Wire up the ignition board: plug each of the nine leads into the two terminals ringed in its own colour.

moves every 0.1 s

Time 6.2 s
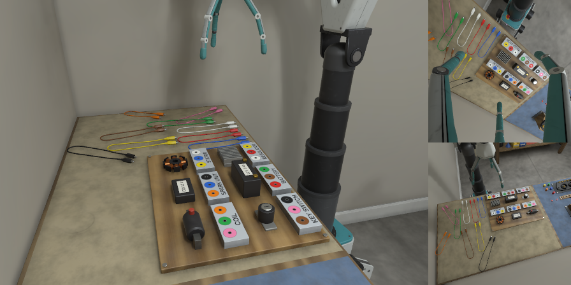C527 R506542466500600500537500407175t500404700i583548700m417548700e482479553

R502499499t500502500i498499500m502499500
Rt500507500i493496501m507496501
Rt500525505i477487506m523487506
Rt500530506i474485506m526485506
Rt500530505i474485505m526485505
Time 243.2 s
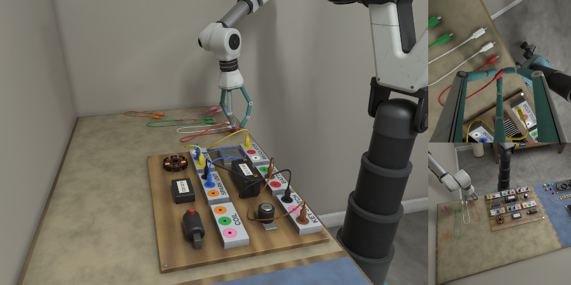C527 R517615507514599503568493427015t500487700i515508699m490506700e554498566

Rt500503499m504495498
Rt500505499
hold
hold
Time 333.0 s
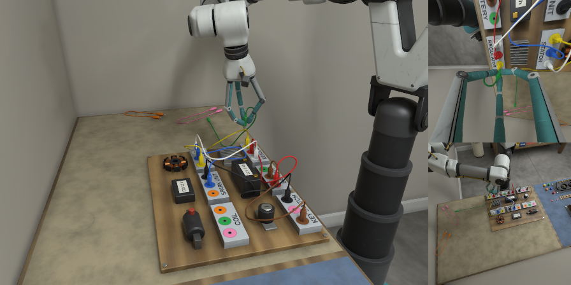C527 R520592464515596525406506533007t500490698i509505699m492505700e507511533

R518503461504460498500
R520507459504461498500
R521512458503468499500e472516432
R520517458503478499500e475506434
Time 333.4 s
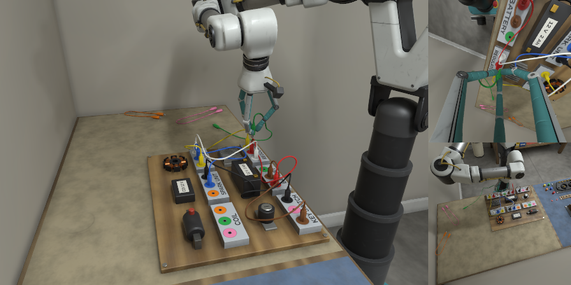C527 R525594451504594533401508490007t500490698i509504699m492505700e496520510

R517519463501488500500e482500446
R514521470e489501460
R511518479e496506475
R508515485
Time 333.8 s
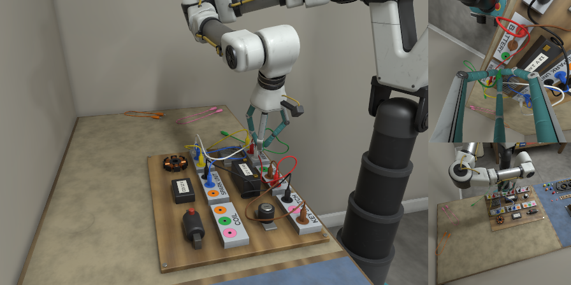C527 R529600441501594535402508480007t500490698i509504699m492505700e490521493

R505509491500500500500
hold
hold
hold
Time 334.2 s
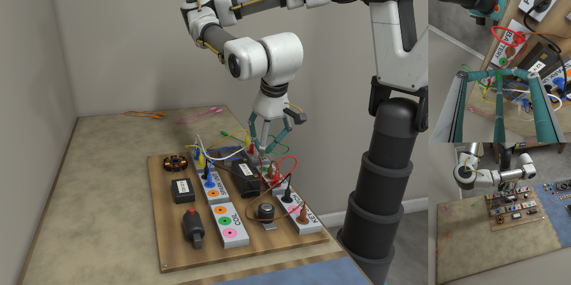C527 R530603438501594535402508480007t500490698i509504699m492505700e490523490

R502499500
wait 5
R502499500
hold
hold
R503506498501502500500
R504513495502504500500
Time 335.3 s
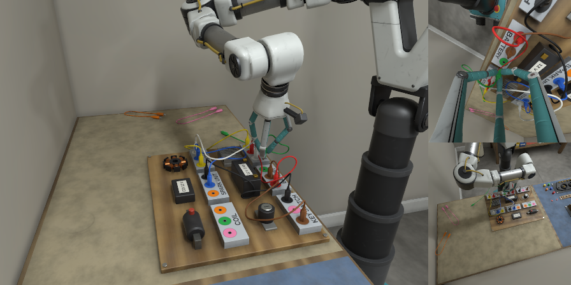C527 R531604438501594535402508480007t500490698i509504699m492505700e490523490

R505516495t500513495i487492494m516486491
R504515496
R499509498
R495504500
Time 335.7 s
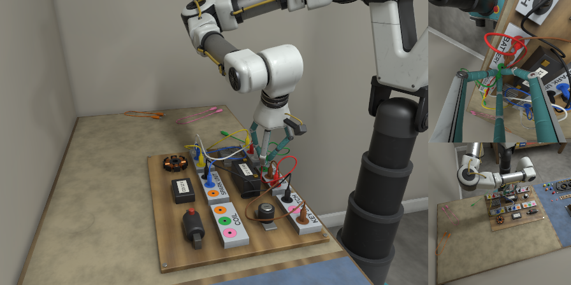C527 R532609437502593536402509483007t500489698i509504699m492504699e491526488

R492501500
R493500500
R498499500
R505498500
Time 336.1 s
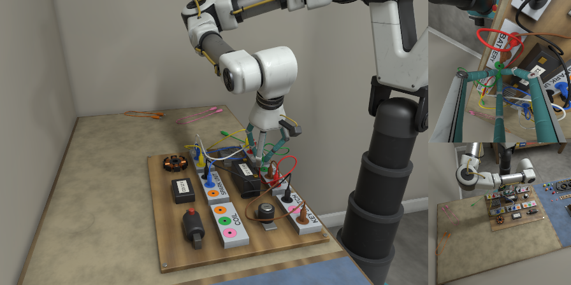C527 R529609437502593536402509484007t500489698i509504699m492504699e491526489

R509498499
R510499499
R508501499
R505502499501500500500
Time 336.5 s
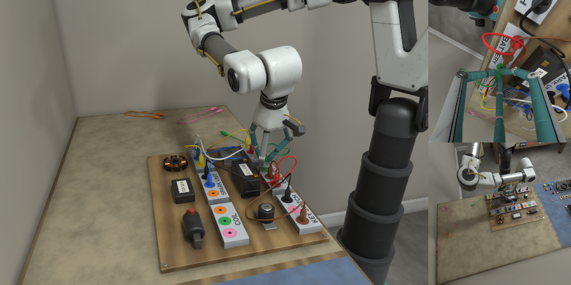C527 R531609437502593536402509483007t500489698i509504699m492504699e491526488

R503504499
R502506500
R501505500
Rt500514495i488492496
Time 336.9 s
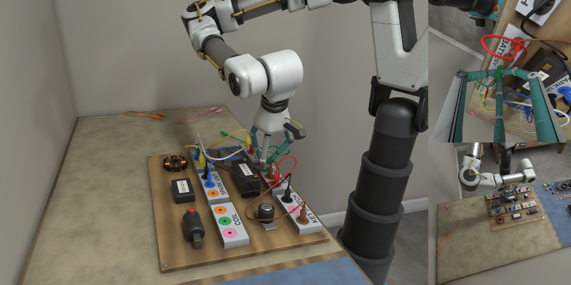C527 R532611437502593537402509483007t500489698i508504699m491504699e491527487

Rt499515494i487492495m517486491
Rt499517494i485490494m519484490
Rt499519493i482488492m521483489
Ri481488492m522482488
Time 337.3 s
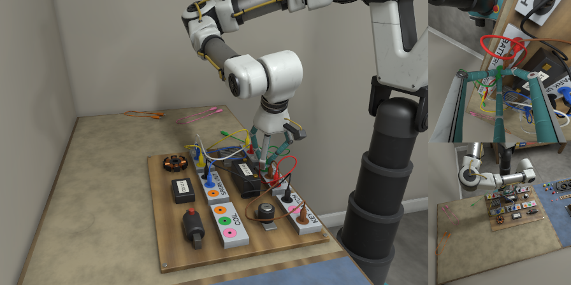C527 R532611437502593537402509483006t500489698i508504699m492504699e491527487

R502502500t499519493
R502506500t499519493
R502509500
R501510500
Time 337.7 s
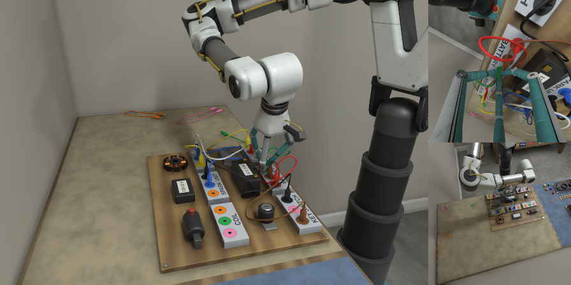C527 R532612437502593537402509483006t500489698i507504699m491503699e491528487

R501510500
Rt499519493i483487492m524484488
hold
R502506501t500518493i478488489m526488488
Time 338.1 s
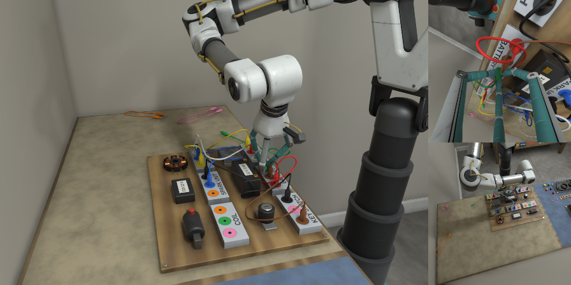C527 R532613437502593537402509483006t500490698i507504698m490503699e491528487

hold
hold
R502501501
R501496501
R501496501
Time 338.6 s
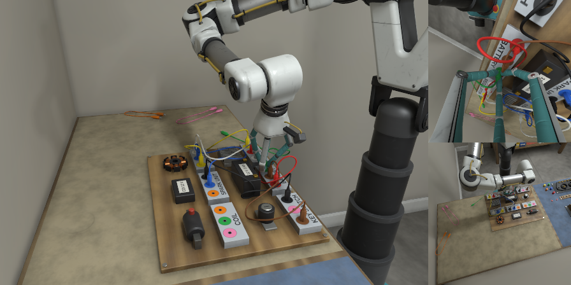C527 R532613437502593537402509483006t500490698i507505698m491504699e491528487

hold
Rt500514496i482488492m522487490
Rt500516495i479487491m524485489
Rt500517494i477486489m525485488
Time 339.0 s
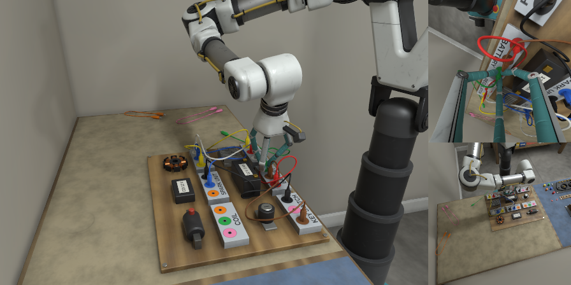C527 R532613437502593537402509483006t500490698i507504698m491504700e491528488

R502498500
Rt500495499i504503499m495503499
Rt500496498
Ri505503499
Rt500493500i506503499m494503499
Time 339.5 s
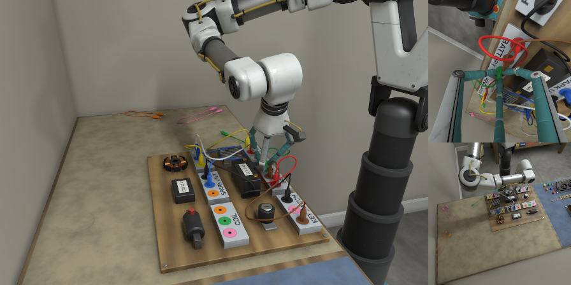C527 R532612437502593537402509483015t500486696i511507697m487507699e491528488

Rt500493502i505502501m493504501
Rt500494503i503501502
Rt500497502m497502501
hold
Rt500499500
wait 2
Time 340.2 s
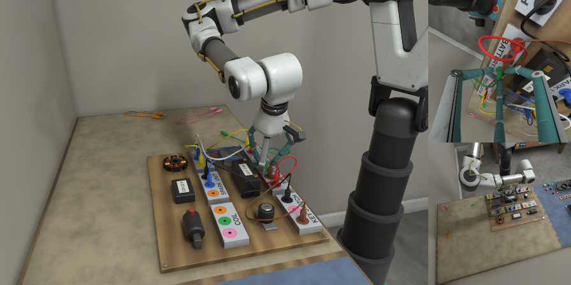C527 R532612437502593537402509483029t500478699i516509699m481511699e491528487

R501489500499500500500
R501476500497500501500
R501460502493502502500
R499449505488505502500
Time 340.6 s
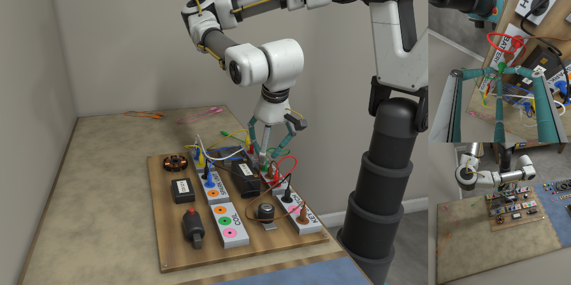C527 R532605437501595532402507484029t500478699i516509699m481511699e491525490

R493444511483513504500
R487445518480520505500
R479454525480526506500
R472465530481529507500
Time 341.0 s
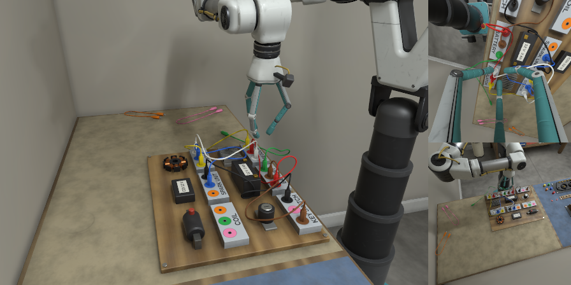C527 R526588441501599511400500505029t500478699i516509699m481511699e495513513

R468478532483531508500
R466487533485533509500
R466494533488534510500
R465497533491536509500
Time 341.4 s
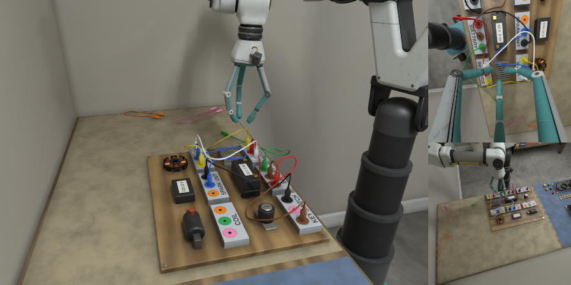C527 R514584452492600495410494542029t500478699i516509699m481511699e513504540

R465499535495538507500
R467499537498540504500
R472499541500541502500
R478499544500542500500
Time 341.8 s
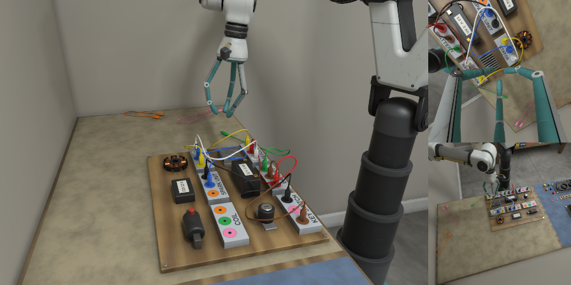C527 R503584464485599498438493578029t500478699i516509699m481511699e525499551

R488498548500542500500
R497499550500542500500e544487526
R507499552501542501500
R514500552501542501500
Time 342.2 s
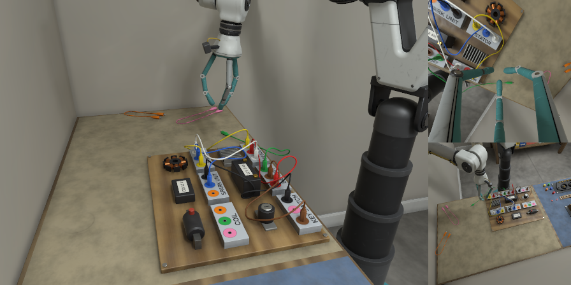C527 R502584482486599504481493598029t500478699i516509699m481511699e538495559

R518505553501542500500
R520513553500541500500e553484519
R517526550500540500500e543487514
R513537545500537500500e531494509
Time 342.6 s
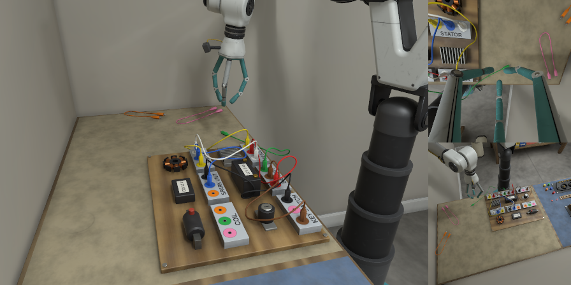C527 R507590499489599510527493596029t500478699i516509699m481511699e554490565

R507544535500531500500
R502546526501524500500
R499542517501515500500
R499537511501508500500
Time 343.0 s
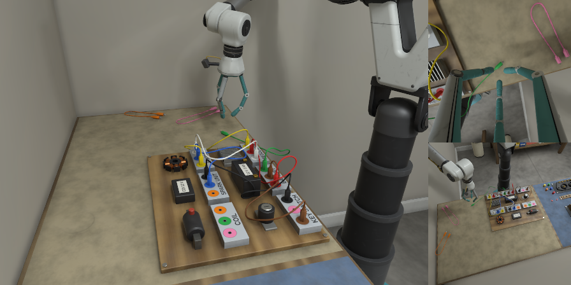C527 R508604508493599513551493586029t500478699i516509699m481511699e555490566

R499529507
R500522505
R500513503
hold
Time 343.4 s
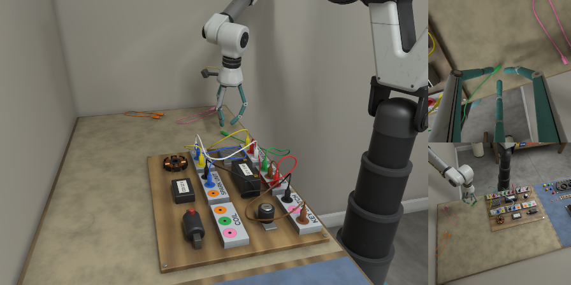C527 R508612510493599513552492585029t500478699i516509699m481511699e551491565

hold
R501499499
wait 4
R500499498
hold
hold
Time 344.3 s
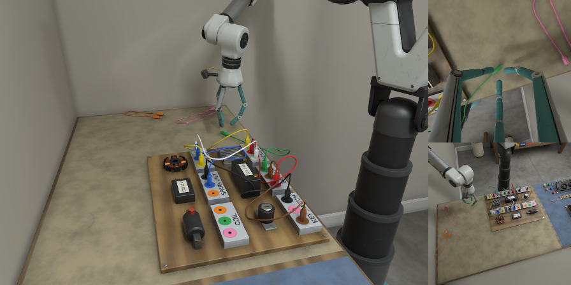C527 R508612510493599513552492585029t500478699i516509699m481511699e551491564

hold
hold
R502504498500492500500
R503509496500484500500
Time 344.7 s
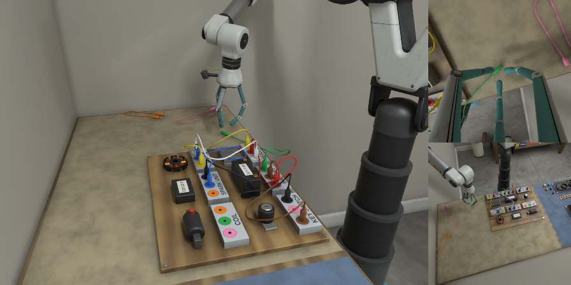C527 R507613510492599513549492587029t500478699i516509699m481511699e551491564

R503514496500479500500
R503516496499479500500
R502515497499485500500
R502513498
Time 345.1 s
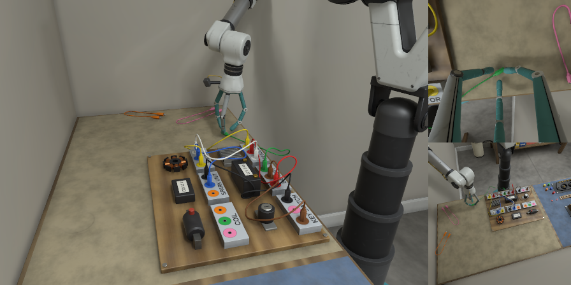C527 R508618509490599510530493595029t500478699i516509699m481511699e548492564

R502510498
R501507499
R500504500
R500503501i500500501
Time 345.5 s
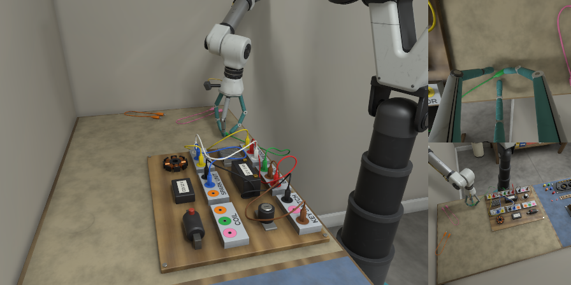C527 R508620508490599510528493596028t500478699i515509698m481511699e547492563

R499504502500500500500i500500501
R499504502
R499503502
hold
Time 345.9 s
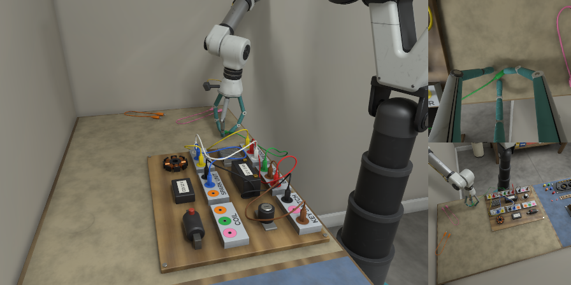C527 R507621509489599510528493596028t500478699i515509698m481511699e547492563

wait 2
Rt500502501m503499501
hold
Rt500503501i501500501m503498501
Rt500504500m504497500
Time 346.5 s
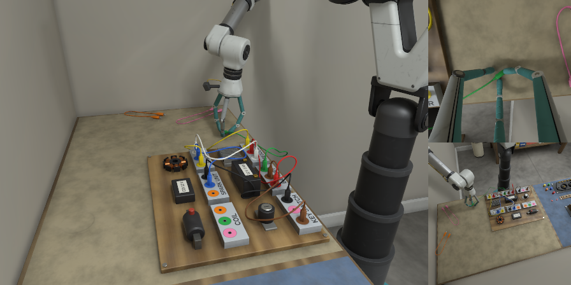C527 R507621509489599510528493596024t500480700i514509698m483510700e547492563

Rt500505500i500500501m505497500
Rt500505499m505497499
Rt500505499m505498499
Rt500504500m506497499
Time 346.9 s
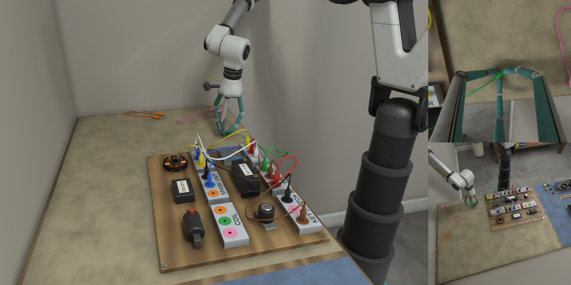C527 R507621509489599510528493596017t500486700i514508698m488507700e547492563

Rt500503500m506497498
Rt500503500m507497498
Rt500504499m507497497
Rt500505499
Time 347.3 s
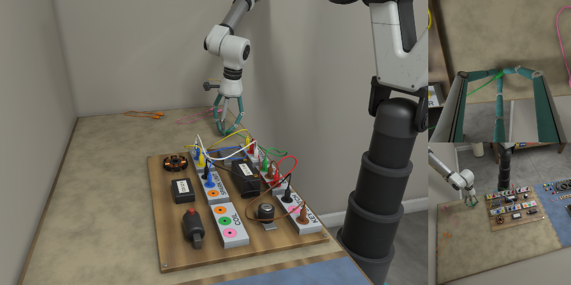C527 R507621509489599510528493596015t500488700i515508698m490506700e547492563

Rt500505498m506496498
hold
R501498500
R501492500e508500503
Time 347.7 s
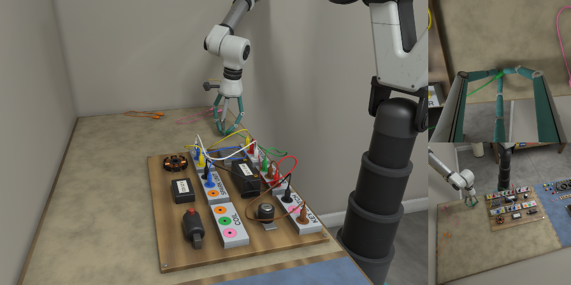C527 R507621509489599510528493596014t500489700i515508698m490507700e547492563

R502485499
R503480497500500500500t500499500m501498499
R504481496t500499501m501497499
Rt500499501m501495499
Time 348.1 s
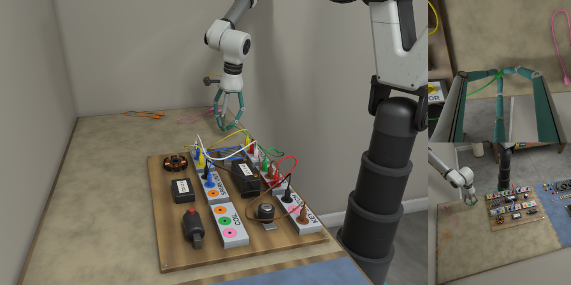C527 R507617509490599510528493596015t500489699i515508699m490507700e550491564

R502493498m502495499
Rt500503499m504495499
Rt500505498m505497499
hold
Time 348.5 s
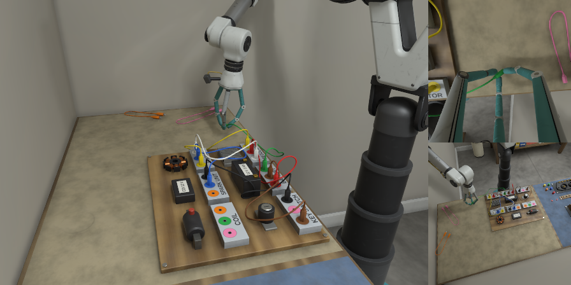C527 R508614509490599510528493596014t500488700i515508699m490504700e551491564

Rt500502499i497498500m501501499
Ri497498501m501501499
Rt500502500
Ri497499501m503500499
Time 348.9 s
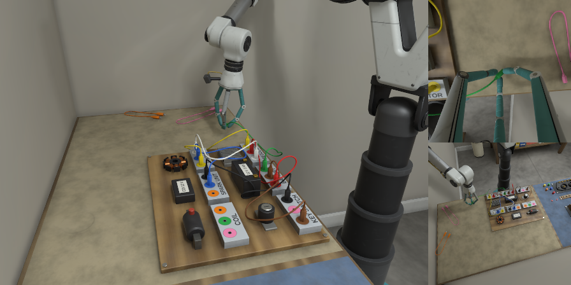C527 R508614509490599510528493596013t500489700i513508700m490507700e551491564

Rt500503500i496498500m504498499
Rt500503499i494497499m504497499
Ri493496497m504495498
hold
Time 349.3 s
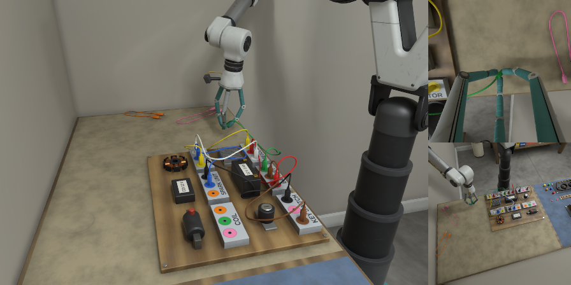C527 R508614509490599510528493596011t500489700i511507701m490506700e551491564

hold
hold
R503494497t500504499m504498499
R504489496t500510497i489494496m511494496
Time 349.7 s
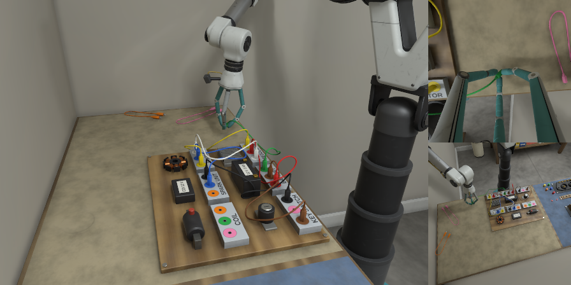C527 R508614509490599510528493596010t500489700i510506700m490505699e551491564

R506484494t500515495i483490493m517491493
R506483494t500514494i482490492m518490492
R505487495m517489492
Rt500512495
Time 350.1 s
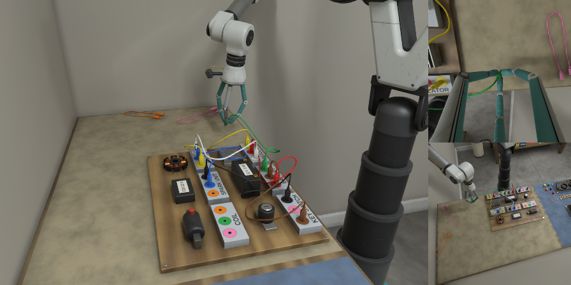C527 R509610507489599510528493596007t500491699i508506699m491506699e553490565

hold
Ri484490493
hold
hold
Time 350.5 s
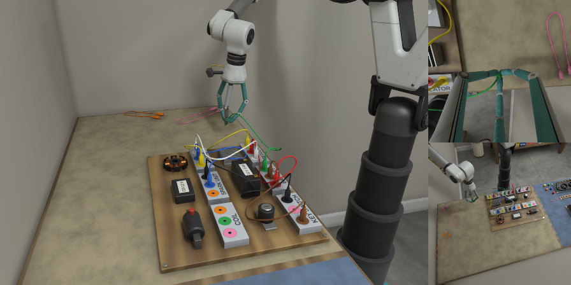C527 R509609507490599510528493596007t500491699i508505699m491506699e554489565

R501490495
R500480489
R500468479499497499500
R499462470498494498500e499504500
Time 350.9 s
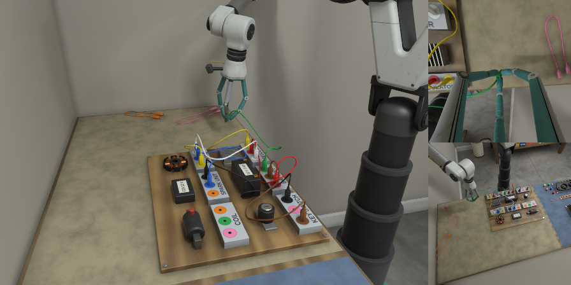C527 R509604504490599510528493596007t500491699i508505699m491506699e554489565

R498462458497490497500
R497466448496487495500
R497476439495484494500
R496485435494483493500
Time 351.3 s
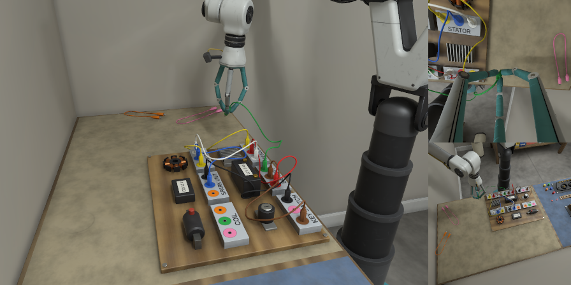C527 R508593489493600505514496599007t500491699i508505699m491506699e546493563

R496493432494481492500
R495497431494479491500i483491493m517488492
R495499431494478490500
R495499431495477490500
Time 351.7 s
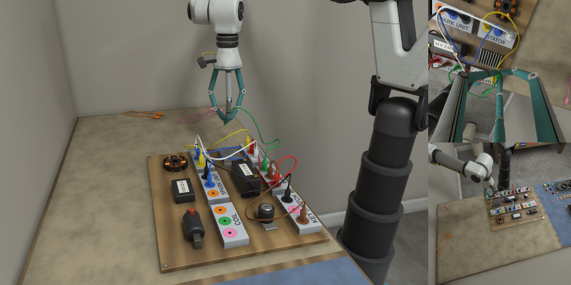C527 R507592466503600498492502600007t500491699i508506699m491506699e525500551

R496499430495477490500
R496499430496477490500
R496499429496477490500e451519439
R496499430497477489500e455517436
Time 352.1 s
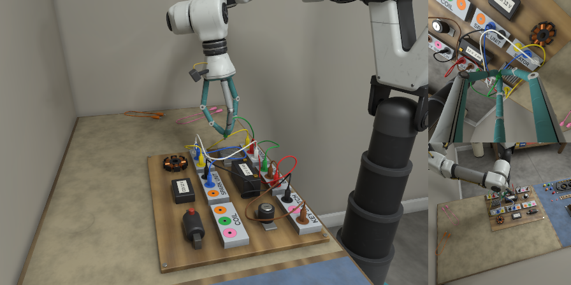C527 R506592443516599496467510594007t500491699i508506699m491506699e507508533

R496499430498478490500e459516430
R496499430498479490500e464515426
R496499429499481491500
R496500429500483492500
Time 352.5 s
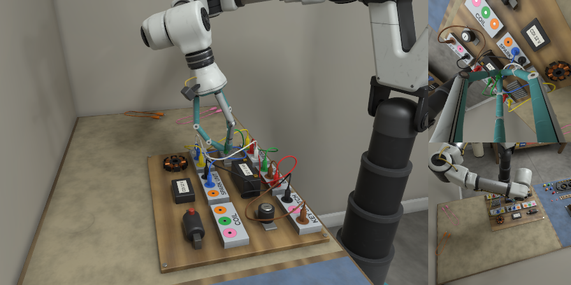C527 R504592420529596500446516583007t500491699i508506699m491506699e493513508

R497502430500485493500
R498505433500487494500
R498510441
R499515449t500511497m517487492
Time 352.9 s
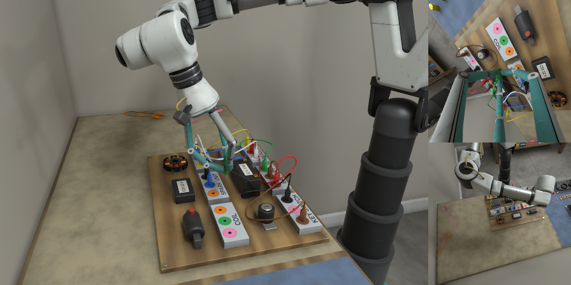C527 R503593398536593505436521574007t500491699i508506699m491506699e488517483

R500520461
R500522471
R500520481
R500516488
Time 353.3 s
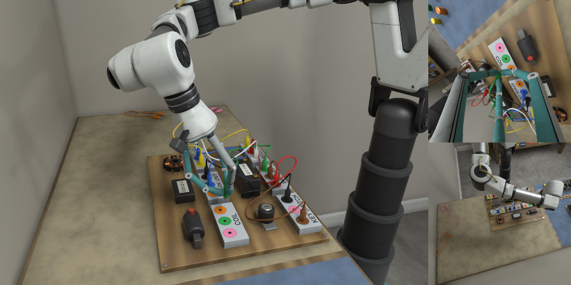C527 R503600387536593505435521573007t500490700i508505699m490504699e488521471

R501510493
R502505497t500513495i484492493m518490492
hold
hold
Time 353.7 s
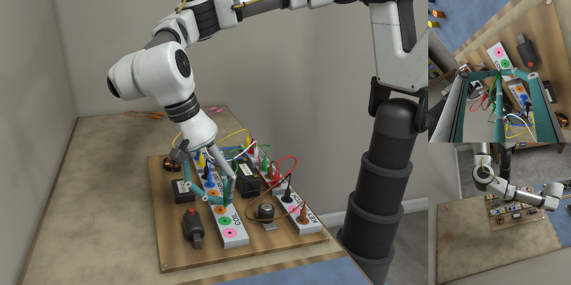C527 R503603386536593505435521573007t500490699i508505699m490505699e489523469

R501499500
R501499500500499500500
hold
hold
